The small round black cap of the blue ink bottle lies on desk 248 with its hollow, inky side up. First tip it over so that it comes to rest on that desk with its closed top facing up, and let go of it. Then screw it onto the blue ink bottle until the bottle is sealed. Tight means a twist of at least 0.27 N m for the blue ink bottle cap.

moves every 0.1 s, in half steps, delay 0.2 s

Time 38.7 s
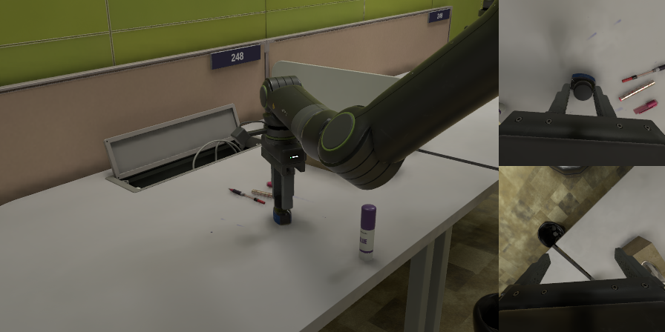C522 R624572522500600500401500488110e663543466 L513617486500600500459500591040e536563415

L504496499500392500500
L504498499500392500500
L501498498500392500500
L501498498500392500500
L501498498500390500500
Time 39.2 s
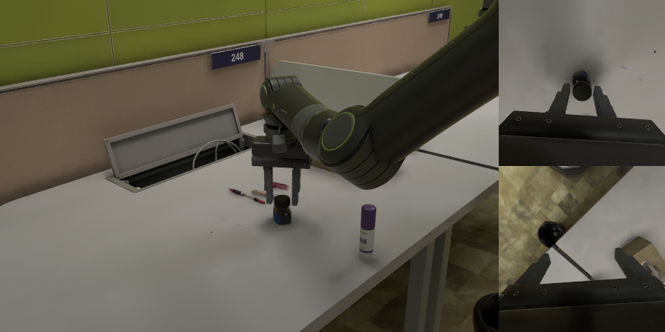C522 R624572522500600500401500488110e663543466 L513617486500600500401500511040e537563416

L503498497500390500500
L503496497500392500500
L503496497500392500500
L501498498502392499500
L501498498502392499500
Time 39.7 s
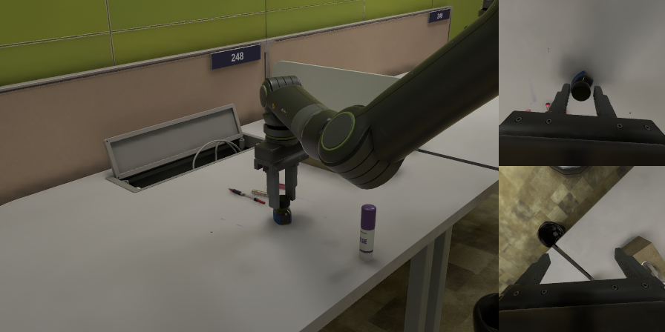C522 R624572522500600500401500488110e663543466 L513617486500600500439500421040e537563416

L501498498500390500500
L502496499500398500484
L504496499500436500500
hold
L501498498
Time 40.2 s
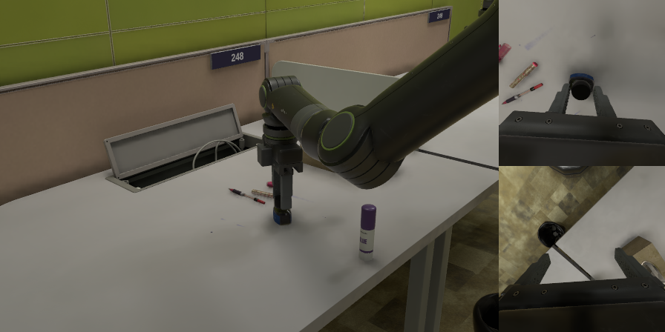C522 R624572522500600500401500488110e663543466 L513617486500600500530500405040e536563416

hold
hold
L501500498501504502500
L503506497501520502490
L503512497500540500500
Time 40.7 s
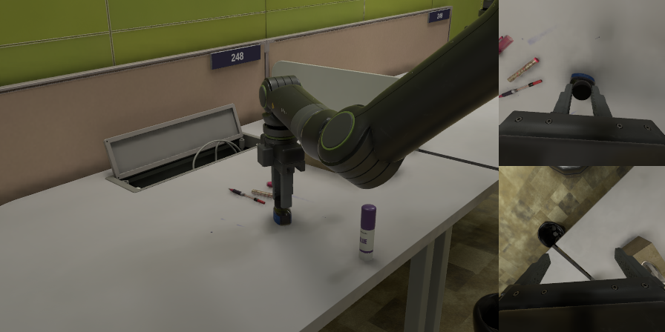C522 R624572522500600500401500488110e663543466 L513617486500600500534500406031e536563416

L503512497500564500500
L501512498500584500500
L501514498500594500500
L501514498500594500500
L503514495500594500500
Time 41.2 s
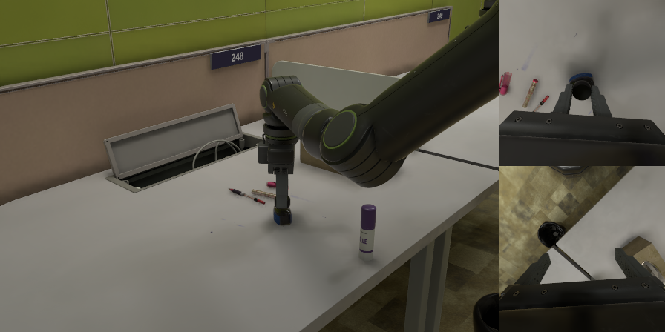C522 R624572522500600500401500488110e663543466 L513617486500600500480500402030e537563416

L503514495500596500500
L503514495500596500500
L503514495500594500500
L503514495500594500500
L503514495500590500500
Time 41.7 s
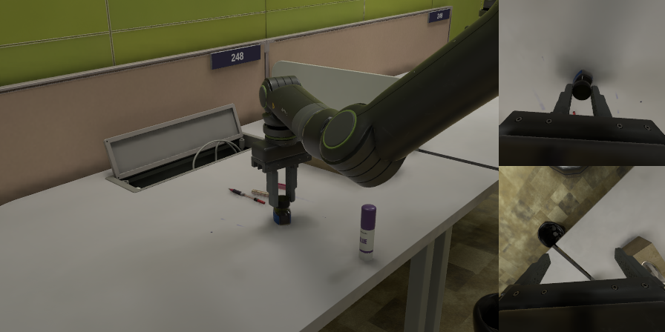C522 R624572522500600500401500488110e663543466 L513617486500600500411500454030e537563416

L503514495500556500500
L503514495500520500500
hold
hold
L505506495
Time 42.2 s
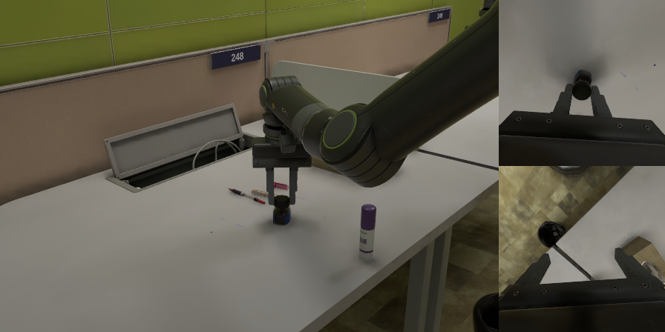C522 R624572522500600500401500488110e663543466 L513617486500600500400500503030e537563416

L505498495500500500510
L503498497
hold
hold
L503496497500508500500
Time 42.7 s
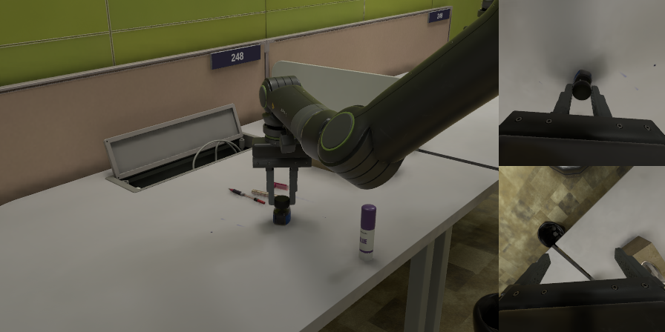C522 R624572523500600500401500488110e663543466 L513617486500600500400500503038e536563416

L501498498500538500500
L502498499500570500500
L502498499500586500500
L503498497500584500483
L503498497500552500500
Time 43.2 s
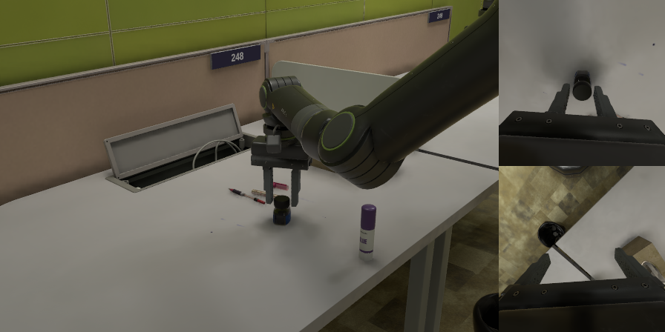C522 R624572522500600500401500488110e663543466 L513617486500600500408500539040e537563416

L501498498501518502500
L501498498
hold
hold
L504498499501500502500
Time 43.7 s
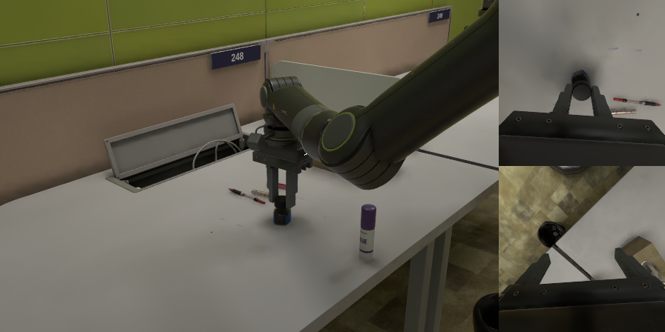C522 R624572522500600500401500488110e663543466 L513617486499600500425500566031e537563416

L508498500498500517500
L514496498495500536490
L520496499492500548500
L523498500493500551500
L521498503494500547500
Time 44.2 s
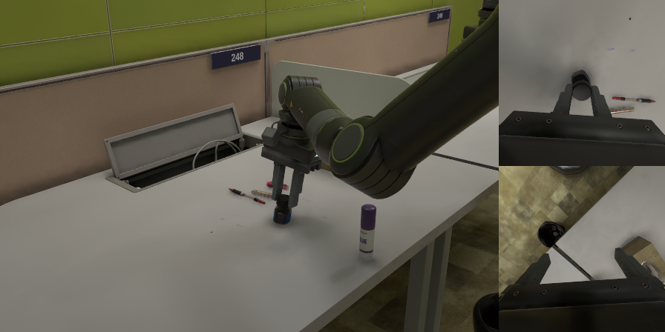C522 R624572522500600500401500488110e663543466 L515617486481598498426487566030e540567415

L516500500496498538500
L510506499497498521500
L503512497498500509500
L501516496496504501500
L501520496493510498500
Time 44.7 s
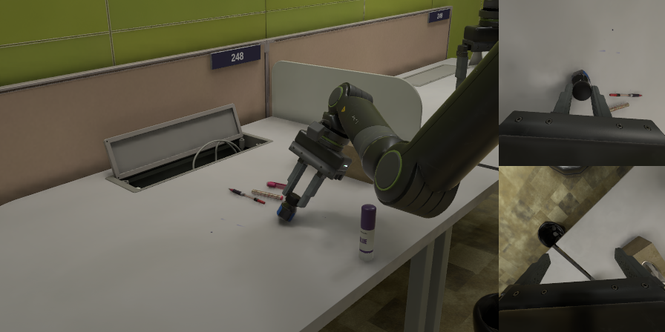C522 R624572522500600500401500488110e663543466 L519616487450586493433466567030e556577418

L501520496486522493500
L501522496477536491500
L501522496473544492500
L502522493471544493500
L502520493471544491500
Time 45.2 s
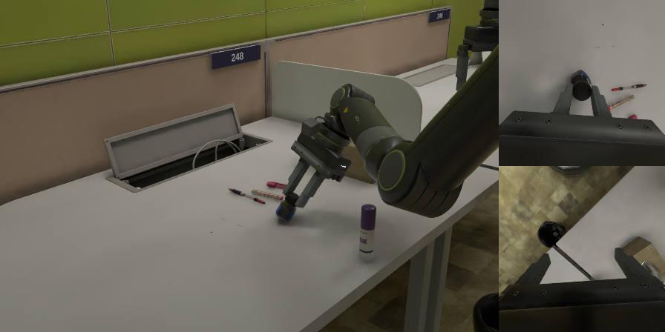C522 R624572522500600500401500488110e663543466 L518616487448585494449474582030e557577418

L504522491471542491500
L502524491480526493500
hold
L501526489494502493500
hold
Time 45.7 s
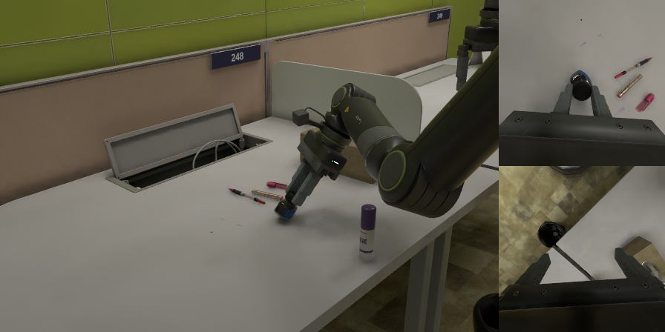C522 R624572522500600500401500488110e663543466 L519616488448585495477492597030e557577418

L501524489
L501516489
L501508489
L502500491
L500496494499498496500
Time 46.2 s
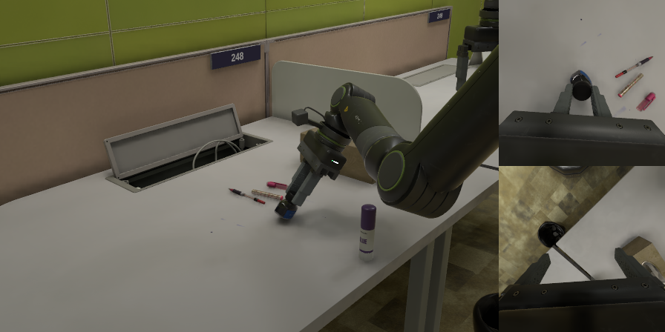C522 R624572522500600500401500488110e663543466 L519616487449586495477493597030e557577418

L498494494508486490500
L495494495516470481500
L491496496523452471500
L488500495528438464500
L486502495527432460500
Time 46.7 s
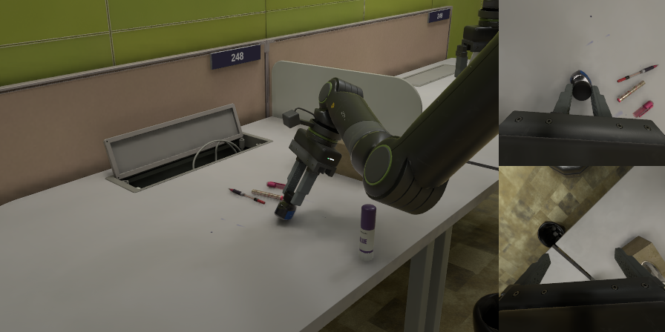C522 R624572522500600500401500488110e663543466 L517616486460591494461489592030e552575417

L487502497520434460500
L491500498514444465500
L495500497508458475500
L499502498505476486500
L501504498503492495514
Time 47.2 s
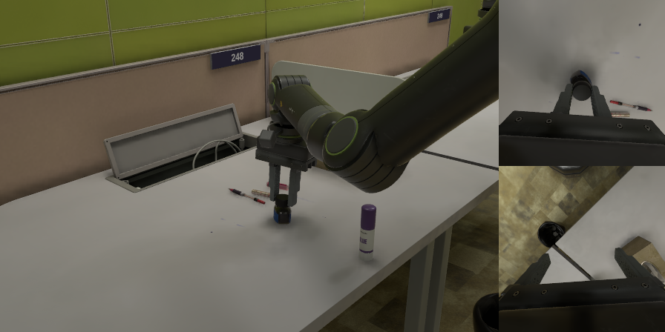C522 R624572522500600500401500488110e663543466 L514617486496600499415497553030e538565416

hold
hold
hold
hold
hold
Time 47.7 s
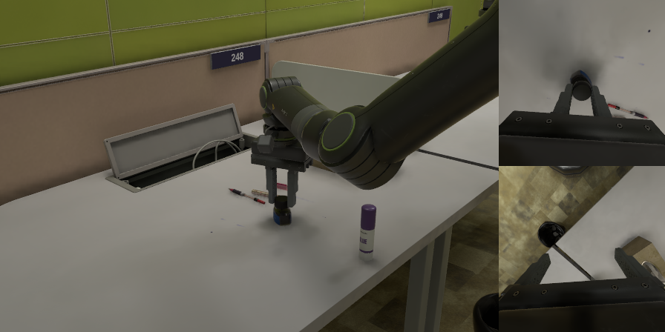C522 R624572522500600500401500488110e663543466 L513617486500600500412500547033e536563415

hold
hold
hold
hold
L504496499
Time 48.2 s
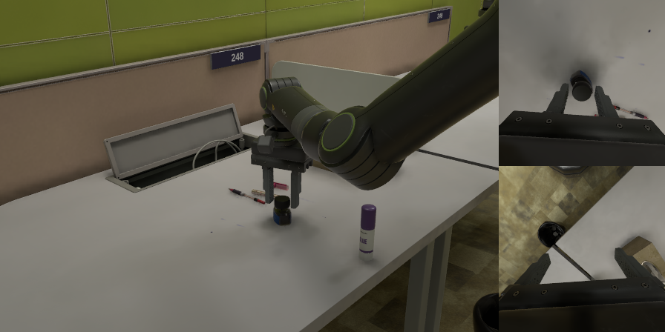C522 R624572522500600500401500488110e663543466 L513618486500600500412500547044e537563415

hold
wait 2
L503484497500500500516
L503466497
L501448498
L501436498
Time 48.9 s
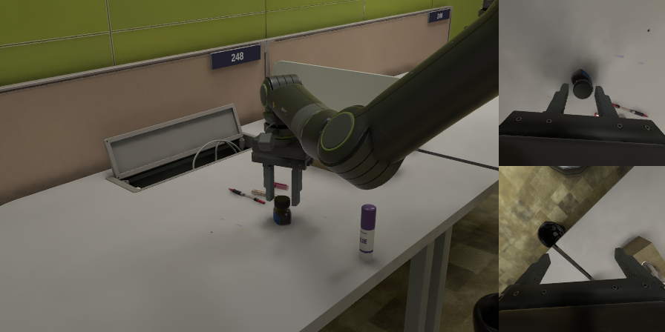C522 R624572522500600500401500488110e663543466 L514615486500600500412500547044e536563415

L501440498
L501452498
L503472497
hold
hold
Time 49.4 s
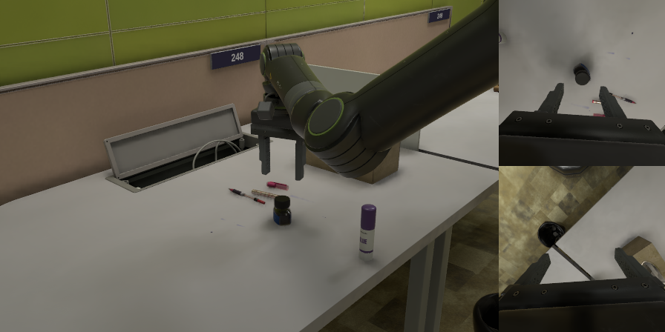C522 R624572522500600500401500488110e663543466 L513602486500600500412500547060e532558415

L502498499
hold
hold
hold
hold
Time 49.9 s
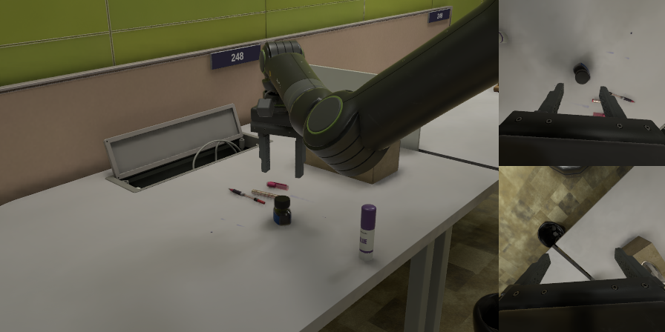C522 R624572522500600500401500488110e663543466 L513601486500600500412500547060e531558415

hold
hold
hold
hold
hold
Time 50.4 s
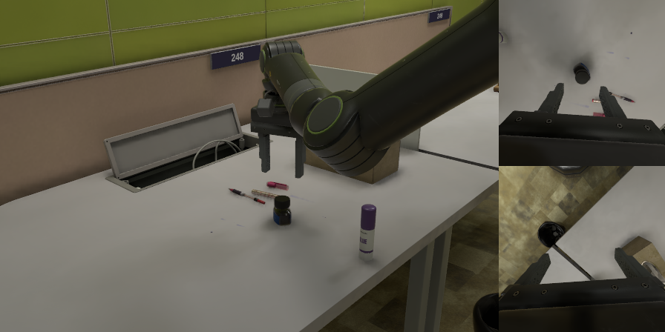C522 R624572522500600500401500488110e663543466 L513601486500600500412500547060e531558415

done
